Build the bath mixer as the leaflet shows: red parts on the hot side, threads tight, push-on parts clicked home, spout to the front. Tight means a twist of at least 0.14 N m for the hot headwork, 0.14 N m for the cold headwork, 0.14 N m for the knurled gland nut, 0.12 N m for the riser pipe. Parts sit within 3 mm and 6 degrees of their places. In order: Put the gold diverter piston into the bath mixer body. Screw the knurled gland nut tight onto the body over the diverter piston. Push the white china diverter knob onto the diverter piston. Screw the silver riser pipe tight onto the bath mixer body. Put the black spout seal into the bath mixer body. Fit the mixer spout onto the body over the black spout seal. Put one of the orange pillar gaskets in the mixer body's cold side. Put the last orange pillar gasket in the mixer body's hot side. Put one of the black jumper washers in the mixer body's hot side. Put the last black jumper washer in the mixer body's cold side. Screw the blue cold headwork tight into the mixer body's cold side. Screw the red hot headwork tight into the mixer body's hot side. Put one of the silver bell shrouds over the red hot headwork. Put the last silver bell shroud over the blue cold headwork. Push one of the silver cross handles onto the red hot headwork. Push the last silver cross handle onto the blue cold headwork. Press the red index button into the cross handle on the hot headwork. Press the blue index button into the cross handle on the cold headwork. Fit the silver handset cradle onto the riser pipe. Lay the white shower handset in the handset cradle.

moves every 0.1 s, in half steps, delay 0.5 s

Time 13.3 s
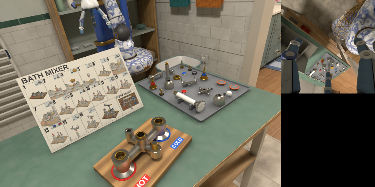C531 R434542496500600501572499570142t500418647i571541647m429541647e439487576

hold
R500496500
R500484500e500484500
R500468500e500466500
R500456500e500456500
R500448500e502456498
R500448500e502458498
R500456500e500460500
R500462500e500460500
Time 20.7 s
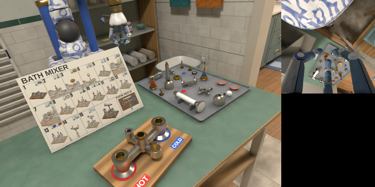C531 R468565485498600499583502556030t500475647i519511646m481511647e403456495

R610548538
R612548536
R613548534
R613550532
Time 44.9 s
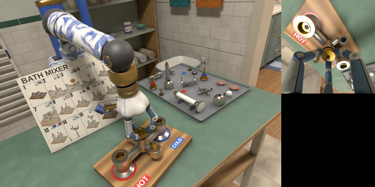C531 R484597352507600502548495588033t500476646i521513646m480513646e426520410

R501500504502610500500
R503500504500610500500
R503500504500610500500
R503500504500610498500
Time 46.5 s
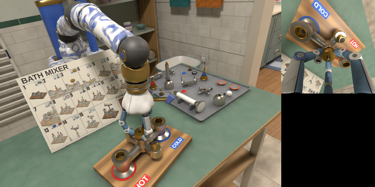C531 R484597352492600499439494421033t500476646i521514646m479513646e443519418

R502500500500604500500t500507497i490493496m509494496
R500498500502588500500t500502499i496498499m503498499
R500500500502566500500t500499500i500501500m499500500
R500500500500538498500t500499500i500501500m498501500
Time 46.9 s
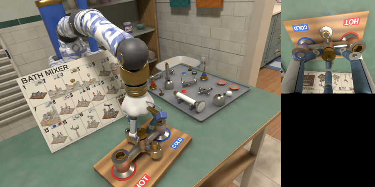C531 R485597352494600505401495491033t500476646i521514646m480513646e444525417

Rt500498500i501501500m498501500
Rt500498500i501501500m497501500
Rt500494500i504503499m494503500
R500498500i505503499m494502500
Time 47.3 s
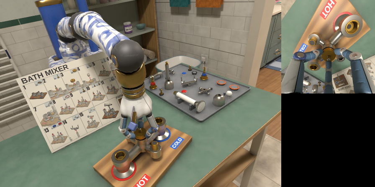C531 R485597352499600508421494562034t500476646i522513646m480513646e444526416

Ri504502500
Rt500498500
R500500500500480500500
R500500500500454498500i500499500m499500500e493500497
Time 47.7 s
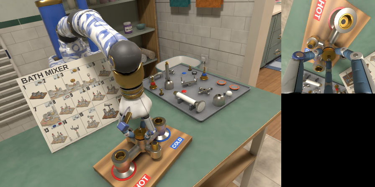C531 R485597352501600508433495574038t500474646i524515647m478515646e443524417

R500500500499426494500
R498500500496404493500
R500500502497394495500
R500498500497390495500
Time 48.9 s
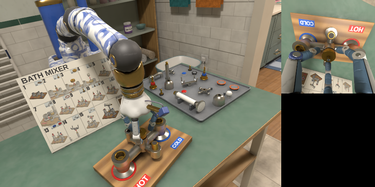C531 R485597352500600506413503451050t500468646i529516646m472517646e441521416

R500498502497388496500
R500500500499390496500
R498500500500392498500
R498500500498392498500
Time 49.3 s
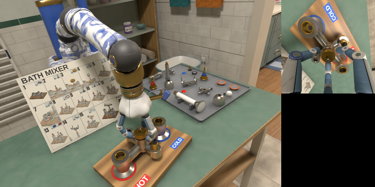C531 R485597352501600505477505403050t500468646i529516646m472517646e438521415

R500500502497390496500
R500498502499390496500
R500500500498390498500
R500500498498392498500e489506494
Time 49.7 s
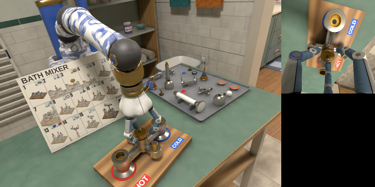C531 R485597352501600504557503418050t500468646i529516646m472517646e437520414

R500498500498390498500
R498500500498390498500
R498500502498390500500
R500500502498390500500
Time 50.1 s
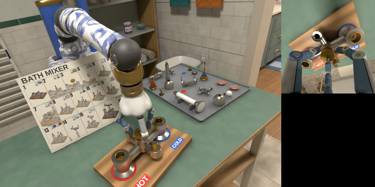C531 R485597352501600503599500487050t500468646i529516646m472517646e435520413

R500500500498390500500
R500500500498392500500i499499500m501499500
R500500500498408500500t500504500i496498500m504498500
R500500502498428500500e487502495
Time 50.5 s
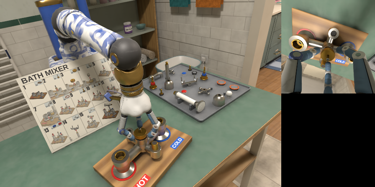C531 R484597352500600502577499564050t500468646i529516646m472517646e432520412

R500500500500458500500i496498500m504498500
R500498500500484498500t500504500i496498500m504498500
Ri496498500m503498500
Rt500504500i496498500m504498500
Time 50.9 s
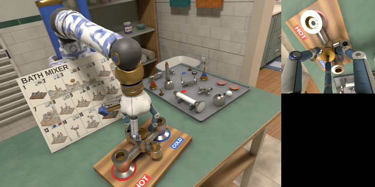C531 R484597352499600500505500600050t500468646i529516646m472516646e431521411

R500500500500502500500t500499500i501500500m504498500
R500500500500520500500m504498500
R500500500500544500500t500501500i498498499m501499500
R498500500502570500500t500506499i492496498m505496498
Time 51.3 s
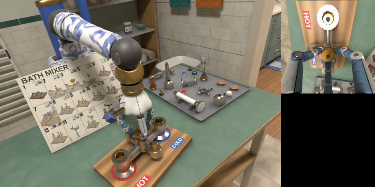C531 R485597352500600500470500595040t500472646i524514646m476514646e430521410

R498500500502590500500t500510497i487493495m509494495
R500500500500600500500t500512496i485492494m513492493
R500498500500602500500i487492494
R500498500500602500500
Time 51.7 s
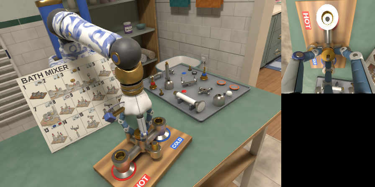C531 R485597352500600500476500597037t500473646i524514647m480513647e429521411

R498498500502602500500
R498498500502602500500
R498498502500604500500
R498498502500602500500e500494502
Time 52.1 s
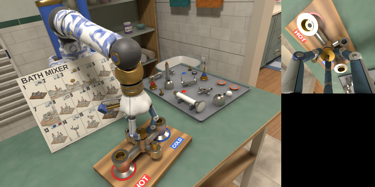C531 R485598352500600500537500593033t500474646i521513646m480512646e431520411

R500498502500604498500
R500498502500604498500
R500498502502602500500
R500498502502602500500
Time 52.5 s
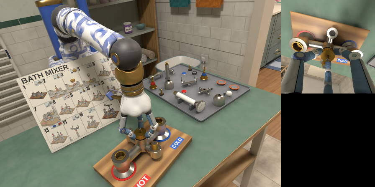C531 R485598352500600500592500540033t500474646i521513646m480512646e433519413

R500498502500604498500
R501498504500604498500
R501498504500602500500
R501498504500602500500i489491495m514493494
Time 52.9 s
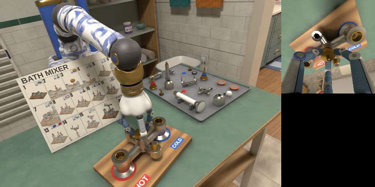C531 R484598352500600500594500465033t500475646i521513646m480512646e434517413

R503498504500602498500
R502498502502602498500
R502498502502602498500
R502498502500602500500
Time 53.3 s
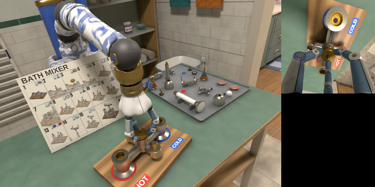C531 R484598352500600500542500409033t500475646i521513646m480512646e436516415

R502498502500602500500
R502498502500602498500e505496503
R502498502500602498500t499509496i487491494m513491494
R502498502500604500500
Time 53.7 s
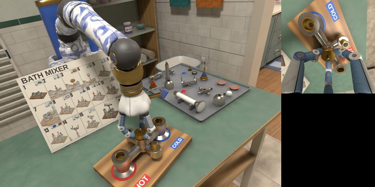C531 R484598352500600500466500406033t500475646i521513647m480513646e438515416

R502498500500602500500
R502498500500602500500
R502498500500602498500t499508497i488493495m510493495
R502500500500586498500t500504499i495497498m504497498
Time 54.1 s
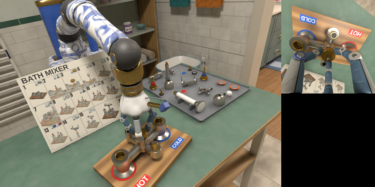C531 R484598352500600500410500455033t500476646i522513647m481513646e440514418

R502498500500568500500t500499500i500501500m500501500
R502498500500540500500i501501500m499501500
R500500500500514500500t500498500i501501500m498501500
Rt500498500i501501500m498500500
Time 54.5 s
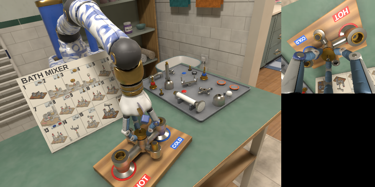C531 R484598352500600500405500531033t500475646i522513647m481513646e443515419

R500500500t500495500i504502500m496502500
Rt500494500i505503499m494502500
Rt500496500m494502500
Rt500498500
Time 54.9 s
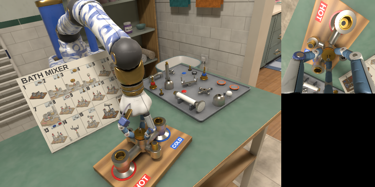C531 R485598352500600500432500573037t500474646i524514647m480515646e445515420

R500500500500486500500i501500500m497500500
R500500500500462500500
R498500500500434500500
R498498500498410500500
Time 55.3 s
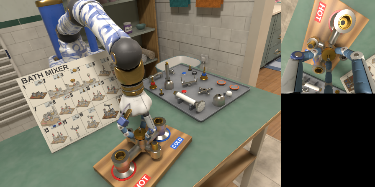C531 R485598352500600500433500574044t500469646i527516647m476516646e445515420

R500498500498396500500
R500500500500390502500
R500500500500388502500
R500500500500390500500e481500490
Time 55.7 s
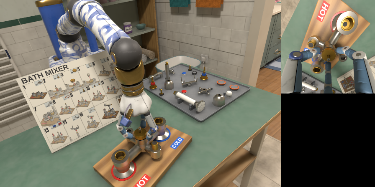C531 R485598352500600500424500565050t500468646i529517646m472517646e444515420

R498498500500390500500
R498500500500390500500
R500500500500392500500
R500500500500392500500
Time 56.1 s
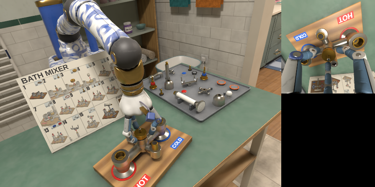C531 R484598352500600500400500496050t500468646i529517646m471516646e442515419

R500500500500390500500
R500500502500392502500
R500498500500390502500
R500500500500390500500
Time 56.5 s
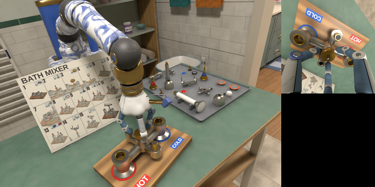C531 R484598352500600500436500423050t500468646i529517646m471516646e439515417

R500500500500390500500
R500500500500392500500
R500500500500390500500e486508493
R500500500498390500500
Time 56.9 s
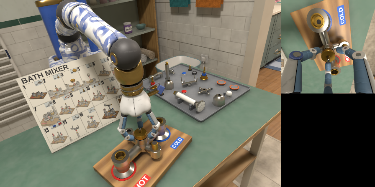C531 R484598352500600500513500401050t500468646i529517646m471516646e437516416

R500498500498390500500
R500498502500390502500
R500500502500390502500
R500502500500390500500
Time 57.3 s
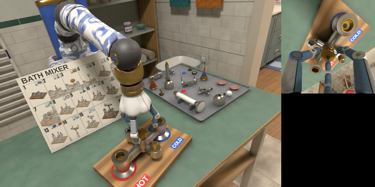C531 R484598352500600501587500451050t500468646i529517646m471516646e435517414

R498500500498390500500
R498498500498392500500e486506491
R500498500500390500500
R500500498500390500500
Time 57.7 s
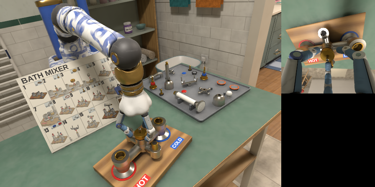C531 R485598352500600500598500522050t500468646i529517646m471516646e433518413

R500500500498402500500t500504500i496498500m504498500
R500500502498422500500
R500500500500448500500t500504500i496498500
R500500500500478500500t500504500i496498500m504498500
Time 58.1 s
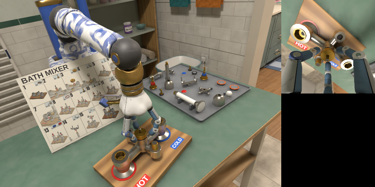C531 R485598352500600500550500587050t500468646i529517646m471516646e431519412

Rt500504500i496498500m504498500
R498498500500500500500t500504500i496498500m504498500
Rt500499500i496498500m504498500
R500500500t500499500i501500500m504498500
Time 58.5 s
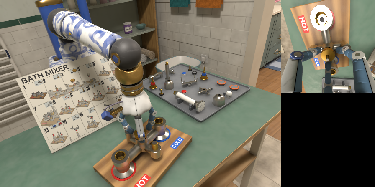C531 R484598352500600500480500598045t500470646i527515646m474515646e430521411

Rt500501500i499499500m500499500
Rt500506499i494496498m505497498
R500500500500514500500t500508498i491495497m507496497
R500500500500536500500
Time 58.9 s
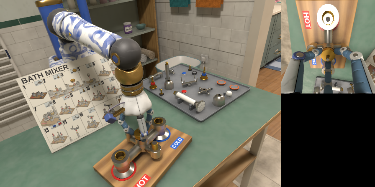C531 R484598352500600500470500595037t500474647i523514647m478513646e429521410

R500500500500562500500t500507497i491495496m508495496
R500500500500584500500t500508497i490494496m509494496
R500500500500598500500t500509496i489494495m510494495
R500498500500602500500t500510496i488493495m511493495
R498498500502602500500t500511496i486492494m512492494
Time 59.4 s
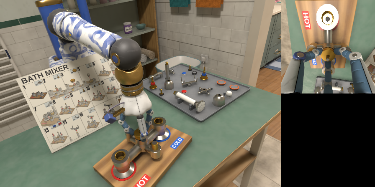C531 R484598352500600500474500597034t500474647i522513647m480512646e430521411

R498498500502604498500e502498500
R500498502500602500500
R498498502500602500500i487492494
R500498502500602500500
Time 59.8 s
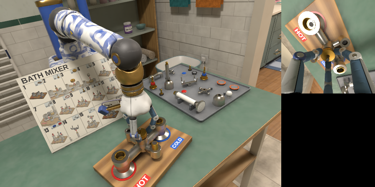C531 R485598352500600500532500595033t500475647i522513646m480512646e431520411

R500500502502604498500
R500500502502604498500
R500498502502604500500
R500498502500604500500
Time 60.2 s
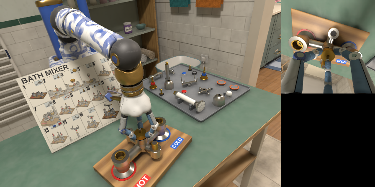C531 R485598352500600500589500546033t500475646i521513646m480512646e432519412

R501498504500602500500
R501498504500602498500
R500500502502602498500e502496502
R500498502502604498500
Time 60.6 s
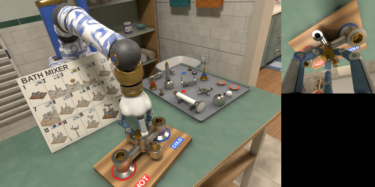C531 R484598352500600500596500470033t500475646i520513646m479512646e434518413

R502500502500602500500
R503498504500604500500
R503498504500602498500i489491494m513493494
R502500502500602498500
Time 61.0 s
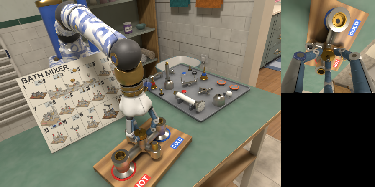C531 R484598352500600500548500412033t500475646i520513646m479512646e436516415

R502498502500602498500
R502498502500602500500
R502500502502604500500
R502500502500602498500
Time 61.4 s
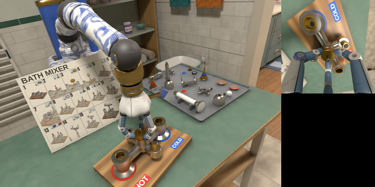C531 R484598352500600500463500407033t500476646i520514646m479512646e439515417

R502498502500602498500e505496505
R502498500500602500500
R502500500500604500500i486491494m512491495
R502500500500594500500t500505498i493495497m506495497
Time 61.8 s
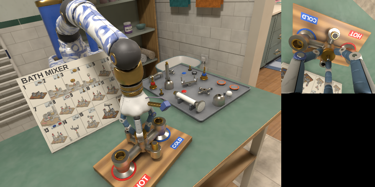C531 R484598352500600500413500451033t500476646i521513646m480513646e441515418

R502498500500574498500t500500501i499500500m500500501
R500500500500548500500t500499500i501501500m499501500
R500500500500522500500t500498500i501501500m498501500
R500500500t500498499i501501499
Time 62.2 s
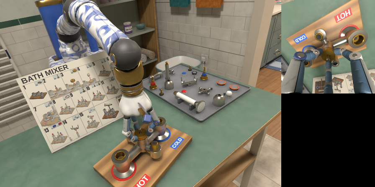C531 R484598352500600500403500525033t500476646i522513646m481513646e443515419

Rt500497500i502501500m497501500
Rt500494500i505503500m494502500
Rm494502500
Ri503502500m495501500
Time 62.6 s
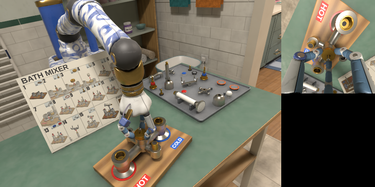C531 R484598352500600500431500573036t500474647i523514647m480514647e444515420

Ri501500500
R500500500500492500500
R500500500500470500500m499500500
R500500500500444500500
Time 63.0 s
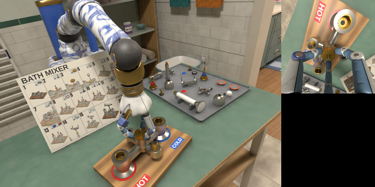C531 R485598352500600500433500574042t500471647i526515646m477515646e445515420

R500498500500422500500
R500498500498406500500
R498500500498402500500
R498500500500400500500
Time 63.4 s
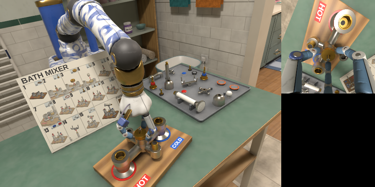C531 R485598352500600500431500573049t500467647i529517647m472516646e445515420

R500500500500402502500
R500500500500400502500
R500500500500402500500
R500500500500400500500e481502490
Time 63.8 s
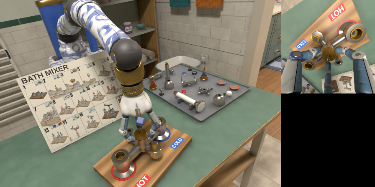C531 R485598352500600500404500527050t500467647i529516647m472516646e443515419

R498498500500402500500
R500498500500402500500
R500500500500402500500
R500500500500408500500t500504500i496498500m503498500
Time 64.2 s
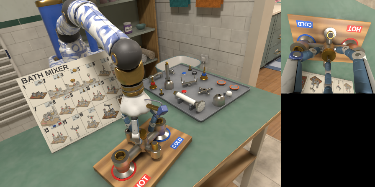C531 R485598352500600500411500454050t500467647i529516647m472516646e441515418

R498500500500424500500t500505500m504498500
R500500500500448500500t500505500i496498500
R500500500500474500500t500505500i496498500m504498500
Rt500505500i496498500m504498500
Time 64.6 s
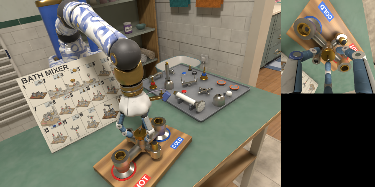C531 R485598352500600500467500406050t500467647i529516647m472516646e438515416

Rt500505500i496498500
Rt500500499i496497500m499500500
R500500500500508500500t500499500i498499500m499500500
R500500500500530500500t500507498i492496497m508495497
